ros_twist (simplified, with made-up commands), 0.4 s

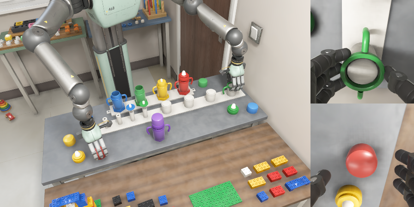R 565 -471 64, -1 1 -100, 99 -16 -1, 90, tips 0 -54 145, 23 53 147, 0 54 147, -23 53 147. L 693 311 72, -1 0 -100, -93 36 1, 53, tips 0 37 144, 23 -24 145, 0 -34 146, -23 -27 146. Base. Camera 1294 -616 933, -61 41 -68, 61 79 -7

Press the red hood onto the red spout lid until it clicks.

right_twist: {linear: {x: 0.000, y: -0.002, z: -0.004}, angular: {x: 0.00, y: 0.00, z: 0.00}}
right_gripper: {position: 0.090}
right_thumb: {thumb_x: 0.000, thumb_y: 0.000, thumb_z: 0.000}
right_index: {index_x: 0.000, index_y: 0.000, index_z: 0.000}
right_middle: {middle_x: 0.000, middle_y: 0.000, middle_z: 0.000}
right_ring: {ring_x: 0.000, ring_y: 0.000, ring_z: 0.000}
left_twist: {linear: {x: 0.000, y: 0.001, z: 0.000}, angular: {x: 0.00, y: 0.00, z: 0.00}}
left_gripper: {position: 0.039}
left_thumb: {thumb_x: 0.000, thumb_y: 0.000, thumb_z: 0.000}
left_index: {index_x: 0.000, index_y: 0.000, index_z: 0.000}
left_middle: {middle_x: 0.000, middle_y: 0.000, middle_z: 0.000}
left_ring: {ring_x: 0.000, ring_y: 0.000, ring_z: 0.000}
cmd_vel: {linear: {x: 0.000, y: 0.000}, angular: {z: 0.000}}
